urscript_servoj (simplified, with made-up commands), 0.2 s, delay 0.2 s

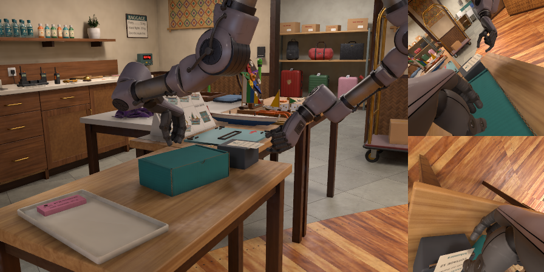R joints -35 10 83 -98 30 -39, 269 -203 96, 93 10 -34, -32 64 -70, 20, tips 15 22 124, 23 71 125, 5 44 74, -11 40 67, -27 37 60. L joints 14 5 62 -134 86 73, 424 108 146, 0 -7 -100, 14 99 -7, 16, tips 15 -31 124, 22 -62 125, 5 -62 125, -12 -63 122, -32 -64 109. Torso joints 702. Base. Camera -304 938 406, 58 -78 -22, -81 -59 -2
right: servoj([-0.6037, 0.1779, 1.4466, -1.7079, 0.5259, -0.6848])
right: rq_move(201)
right: set_thumb([0.015, 0.022, 0.124])
right: set_index([0.023, 0.071, 0.125])
right: set_middle([0.005, 0.044, 0.074])
right: set_ring([-0.011, 0.040, 0.067])
right: set_little([-0.027, 0.037, 0.060])
left: servoj([0.2369, 0.0917, 1.0864, -2.3434, 1.4967, 1.2712])
left: rq_move(212)
left: set_thumb([0.015, -0.031, 0.124])
left: set_index([0.022, -0.062, 0.125])
left: set_middle([0.005, -0.062, 0.125])
left: set_ring([-0.012, -0.063, 0.122])
left: set_little([-0.032, -0.064, 0.109])
set_torso([0.702])
set_base([0.000, 0.000, 0.0000])

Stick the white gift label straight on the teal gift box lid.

right: servoj([-0.6157, 0.0963, 1.3805, -1.5610, 0.3589, -1.1588])
right: set_index([0.022, 0.070, 0.125])
right: set_middle([0.005, 0.043, 0.075])
left: servoj([0.2981, 0.0990, 1.0303, -2.3992, 1.5022, 1.2599])
left: rq_move(213)
left: set_index([0.022, -0.063, 0.125])
left: set_middle([0.005, -0.063, 0.125])
left: set_little([-0.032, -0.063, 0.109])
set_base([0.000, 0.000, -0.0002])
